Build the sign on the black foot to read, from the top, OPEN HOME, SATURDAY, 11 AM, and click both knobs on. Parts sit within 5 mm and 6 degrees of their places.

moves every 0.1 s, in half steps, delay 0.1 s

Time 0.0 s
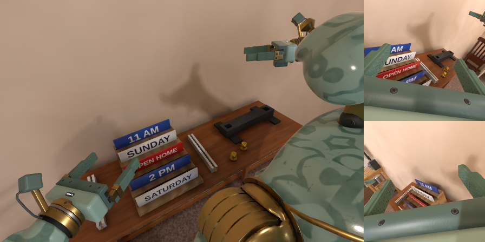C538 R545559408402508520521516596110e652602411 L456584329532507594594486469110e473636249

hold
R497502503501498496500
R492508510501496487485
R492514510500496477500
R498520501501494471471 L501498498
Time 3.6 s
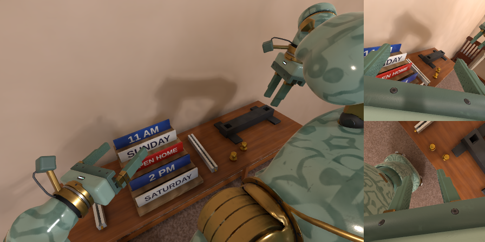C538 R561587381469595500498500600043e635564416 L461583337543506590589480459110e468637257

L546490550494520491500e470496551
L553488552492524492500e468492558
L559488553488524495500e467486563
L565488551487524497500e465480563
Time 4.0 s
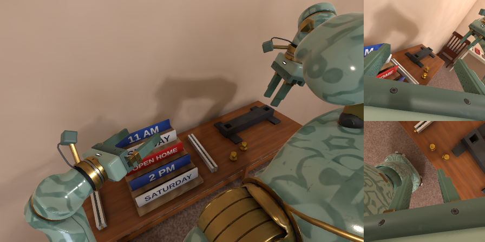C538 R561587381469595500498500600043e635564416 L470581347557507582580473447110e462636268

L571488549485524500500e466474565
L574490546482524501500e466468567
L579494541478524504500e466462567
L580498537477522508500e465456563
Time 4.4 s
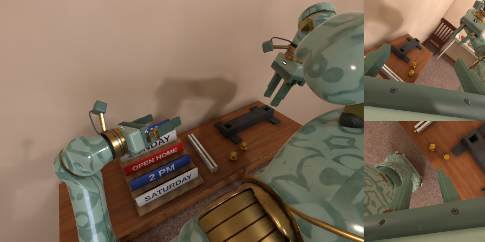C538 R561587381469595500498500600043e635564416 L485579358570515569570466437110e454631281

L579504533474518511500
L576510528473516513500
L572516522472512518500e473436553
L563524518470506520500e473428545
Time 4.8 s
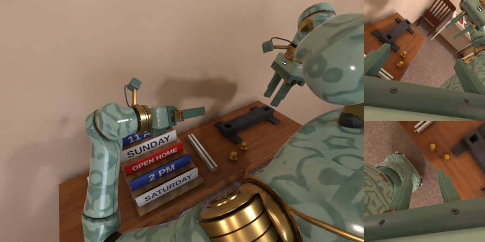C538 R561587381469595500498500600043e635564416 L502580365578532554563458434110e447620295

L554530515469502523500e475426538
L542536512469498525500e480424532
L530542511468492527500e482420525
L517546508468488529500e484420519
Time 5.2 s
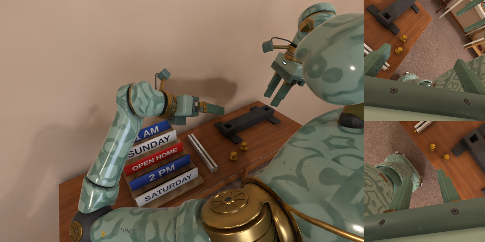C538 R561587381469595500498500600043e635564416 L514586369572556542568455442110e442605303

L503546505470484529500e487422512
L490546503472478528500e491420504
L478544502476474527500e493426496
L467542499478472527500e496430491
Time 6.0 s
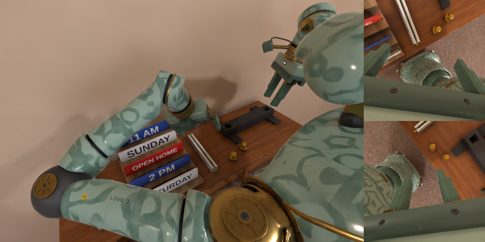C538 R561587381469595500498500600043e635564416 L506605370531590531595472485110e439575304

L441522489489466520500e504448474
L441518487490466517500e504456474
Re502498499 L442514484491470515500e505462474
L446512483493470512500e505466472
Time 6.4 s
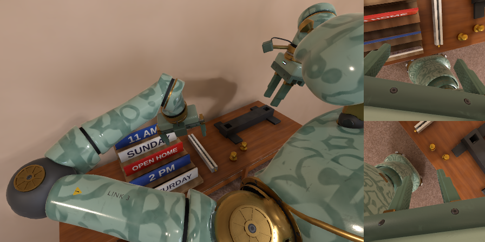C538 R561587381469595499498500600043e635564416 L494611368511595528598486511110e440565298

L450510484495472512500e507472480
L455506485495474512500e505474480
L460504484496478509500e505478480
L465502486498482507500e504486482
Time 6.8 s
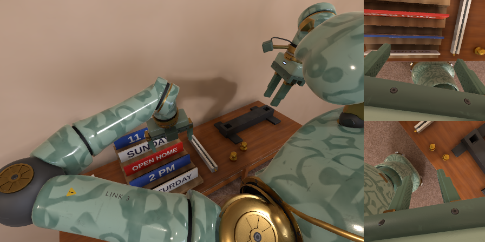C538 R561587381469595500498500600043e635564416 L483613365497597524595495531110e441558293

L470502489497484505500e504484484
L477502490499486504500e506488490
L485500491499490504500e502492491
L492500494e501496496
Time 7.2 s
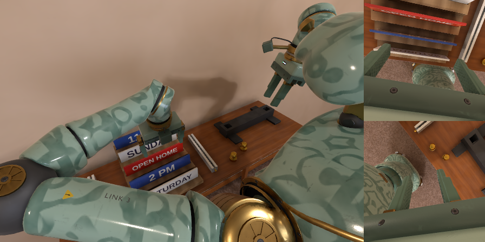C538 R561587381469595500498500600043e635564416 L476614363491597522590499543110e442556289

L495498497
hold
hold
L502500499500498500500
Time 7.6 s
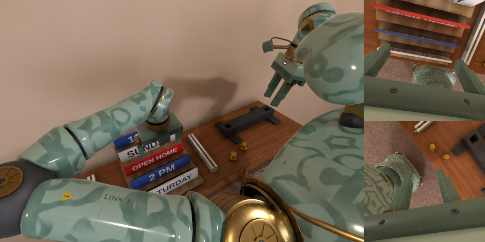C538 R561587381469595500498500600043e635564416 L475614362489597522589500545110e442555289

hold
L501500498500500500500 B500499500
B501490498
B502476496
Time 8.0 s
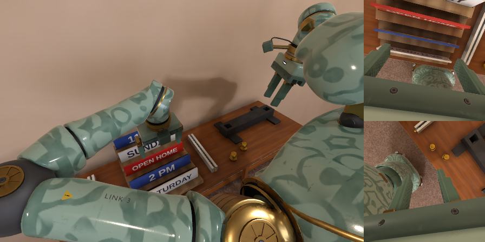C538 R561587381469595500498500600043e635564416 L475614362489597522589500545110e442555289

B503461493
R509500504498500501500 L507496504 B504450491
B504443490
B504443490
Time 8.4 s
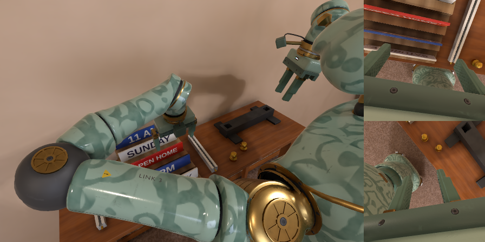C538 R575587389469595500500500600043e650564422 L489614371490597522590500544110e454555299

B503448490
B503458492
B502472495
B501487498
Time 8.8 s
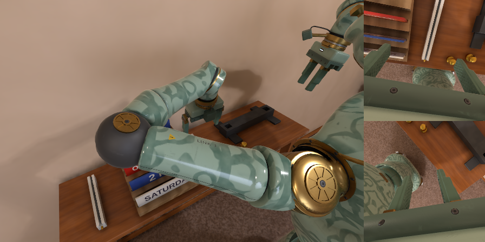C538 R598587400469595500502501600043e672564431 L510613385490597522591500541110e473555313

hold
hold
hold
hold
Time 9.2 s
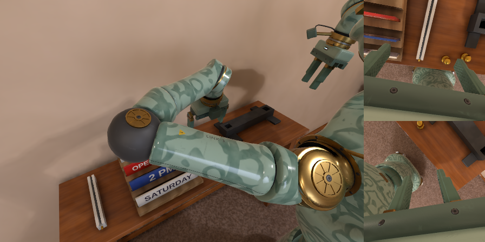C538 R600587401469595501503500600043e676564433 L513614387490597522591500541110e476555315

hold
hold
L504510501500500500460
L509526502501500502460
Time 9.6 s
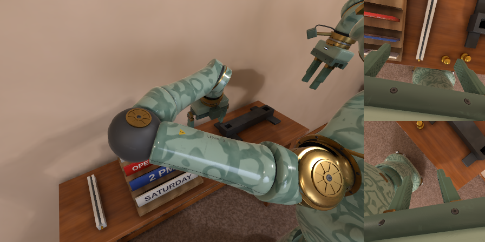C538 R600587401469595501503500600043e676564433 L513614387490597522591500541110e476555315

L507552502501500502461
L502576501501502502483
L500592500
L500594500500500500495
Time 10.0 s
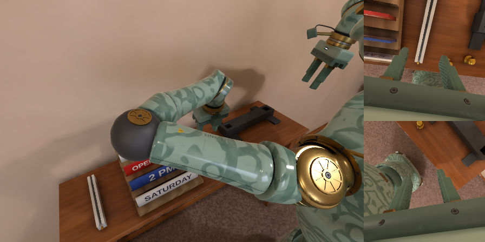C538 R600587401469595501503500600043e676564433 L514624387490597522591501540053e475559319

L500588500e495532520
L499578498500500500494
L499562498
L499544498
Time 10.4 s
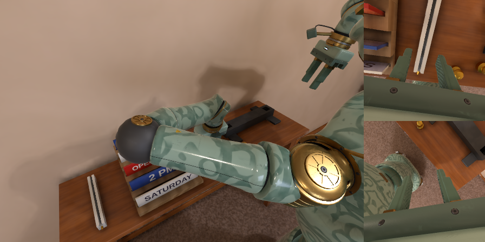C538 R600587401469595501503500600043e676564433 L514643387490597522592500540042e474566323

L499522498
hold
hold
hold
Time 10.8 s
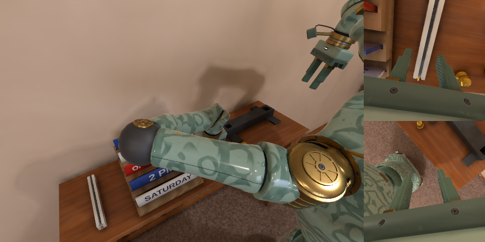C538 R600587401469595501503500600043e676564433 L514649387490597522592500540042e474569325

hold
hold
L502498499
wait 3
L502514499501500502500
L502530499
L502538499
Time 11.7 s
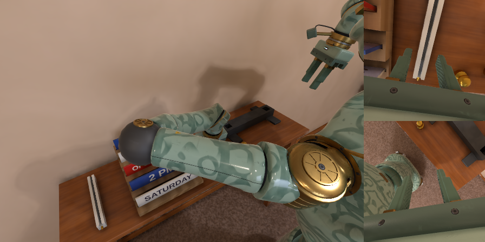C538 R600587401469595501503500600043e676564433 L515649387490597522592500540042e474569325

L502540499
L502536499
L499530498
L499520498
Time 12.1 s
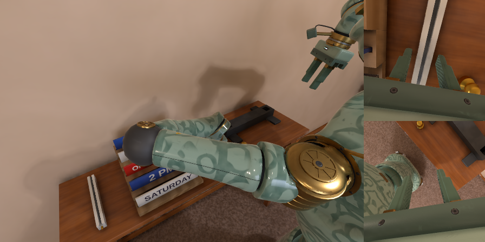C538 R600587401469595501503500600043e676564433 L515658387490597522592501540042e474574328

L502510499
L502502499
hold
L499498498500500500460
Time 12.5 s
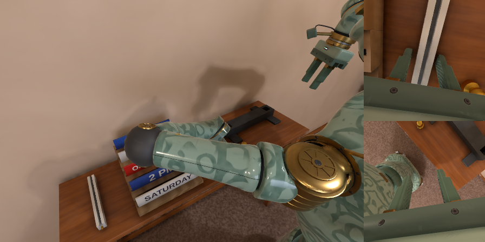C538 R600587401469595501503500600043e676564433 L515661387490597522592501540042e474575329

L499498498500500500460
L500500500500500500475e501494502
hold
hold
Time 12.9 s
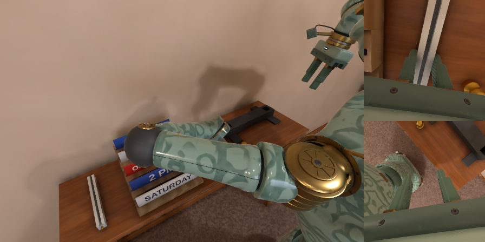C538 R600587401469595501503500600043e676564433 L515661387490597522592500540025e474575329

hold
L504474501499498498500
L510448506499496496500
L528428519496490486500
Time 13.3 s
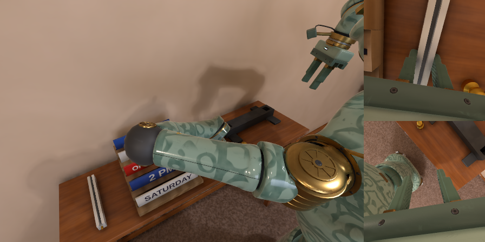C538 R600587401469595500503500600043e676564433 L515659387490597522591500540025e474574329

L544422532494482477500
L554426541492478471500e514470529
L557436543492478469500
L559442544492478469500
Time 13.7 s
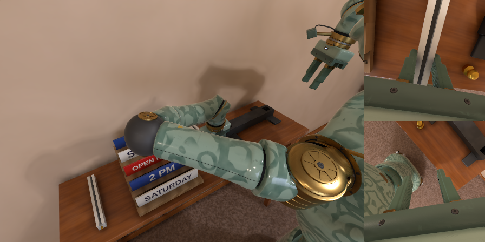C538 R600587401469595501503500600043e676564433 L523644393501599517586490551025e476568332

L557448543491478467500
L557450545491478467500
L557452545492476469500
L557452545490476470500
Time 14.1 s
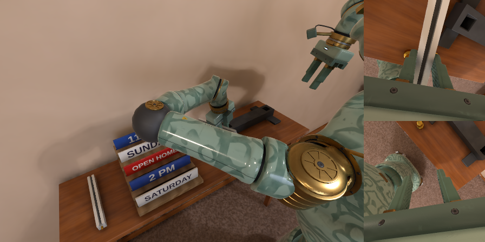C538 R600587401469595501503500600043e676564433 L535633402521597511572477565025e479567339

L557454543490476470500
L555456543492478469500
L555458545492478469500
L555458545492476469500
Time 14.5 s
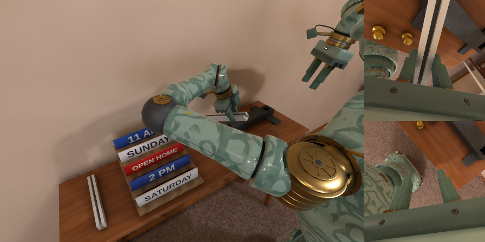C538 R600587401469595501503500600043e676564433 L547624412540591509554469578025e483568347

L555458545492476471500
L555460545492476471500
L555460545492478469500
L554464546492478469500
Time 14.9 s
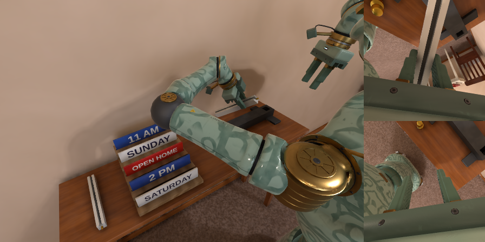C538 R600587401469595501503500600043e676564433 L559615421557581511532465588025e487571355

L554464548490476470500
L552466548490476470500e522514529
L552468546492476471500
L552470546492476471500
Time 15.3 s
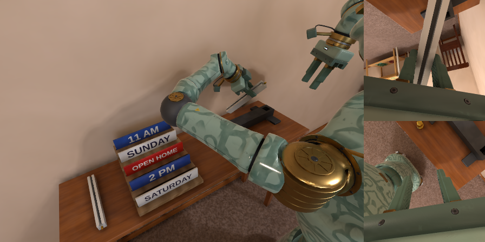C538 R600587401469595501503500600043e676564433 L570608432571568516509468594025e491575361

L552472546492476469500
L552474548492476469500
L552474548492476471500
L550476549490476472500
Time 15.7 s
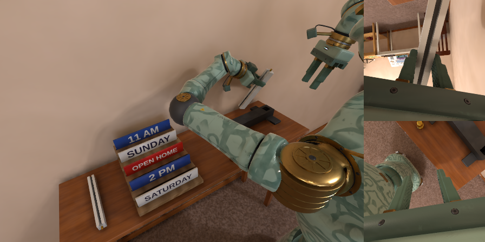C538 R600587401469595501503500600043e676564433 L581602442581553525486475596025e497580367

L550480549490476470500
L550484549492476469500
L550492549492476471500
L547514543493478473500
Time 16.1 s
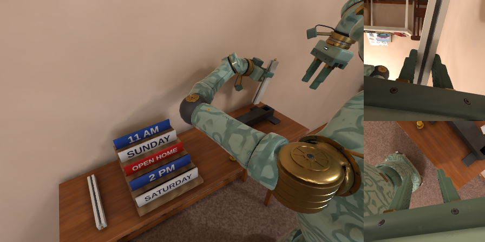C538 R600587401469595501503500600043e676564433 L592598452586537536466488593025e504585373

L539536539493480475500
L523550525496486485500
L511548510
L502532499
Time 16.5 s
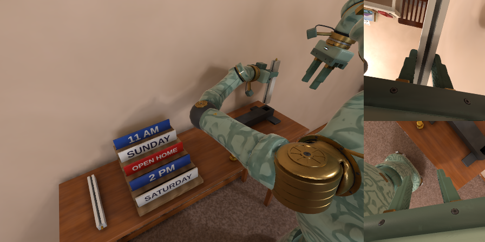C538 R600587402469595500503500600043e676564433 L600603460586525546453500588025e510594376

hold
hold
hold
L501502496498502501500
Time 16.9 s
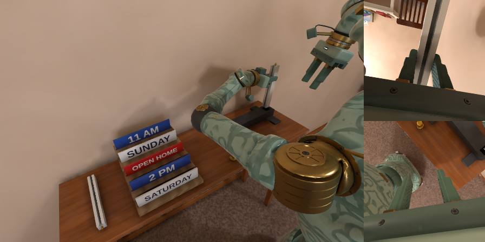C538 R600587401469595501503500600043e676564433 L601608460585525546452500588025e511596376

L502506493
L502512493498502499500
L500514494498502499500
L501518496
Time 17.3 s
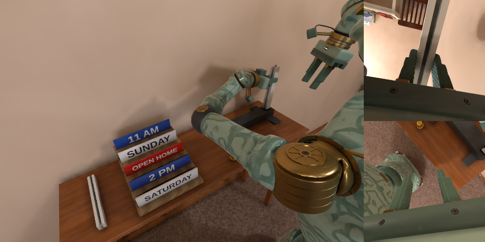C538 R600587401469595500503500600043e676564433 L601610460586525545454501589025e511597376

L501524498
L501530498
L499534498
L499534498
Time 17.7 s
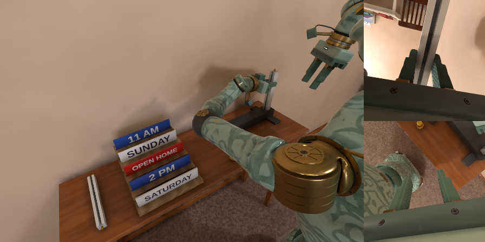C538 R600587402469595500503500600043e676564433 L601615459586525545454501589025e511601375

L499528498499500502500
L499516498
L499506498
hold
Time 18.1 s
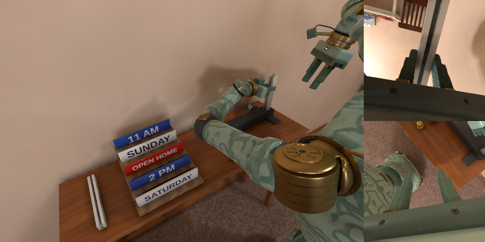C538 R600587401469595501503500600043e676564433 L601620459586525544454501589025e512605375

hold
L499502498498500501527
hold
hold
hold
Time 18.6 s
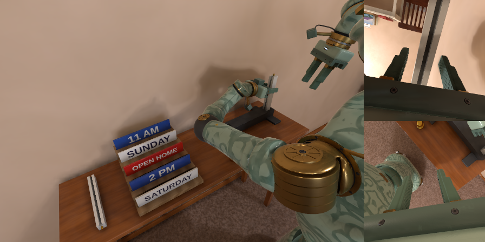C538 R600587401469595500503500600043e676564433 L601620459586525544454502589052e512605375

L499484498
L499460498
L499430496501500502500
L496404493
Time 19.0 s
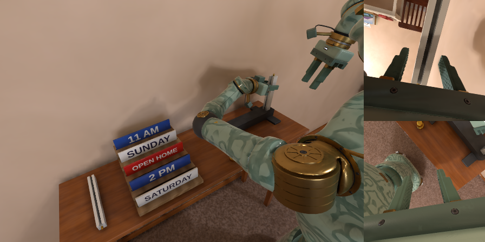C538 R600587402469595500503500600043e676564433 L601615459586525544454502589052e512602375

L481406476504504509500
L457432447508506521500
L436466424508508529500
L426488414509510533500
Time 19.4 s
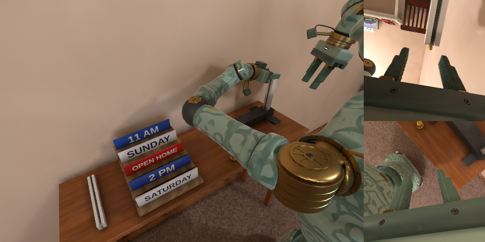C538 R600587402469595500503500600043e676564433 L594599452584533543456494590052e504587373

L423502413509512535500
L421510413510512537500
L422514415510510537500
L420518416510510537500
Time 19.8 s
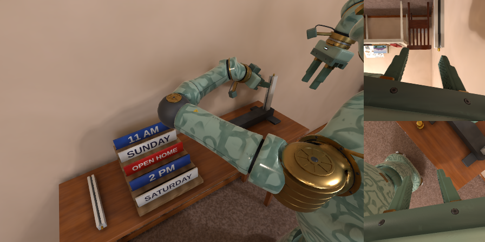C538 R600587401469595500503500600043e676564433 L578600434577550541466478591052e489575359

L415520415510512537500
L414522417510512537500
L414524419510512537500
L413524422508512537500
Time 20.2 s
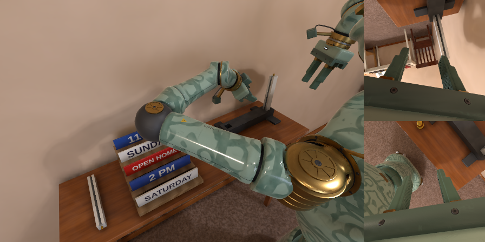C538 R600587401469595500503500600043e676564433 L560604417564565540480463591052e479569341

L412526424508510537497
L410526425510510537500
L410526425510512537497
L408526427508512537500
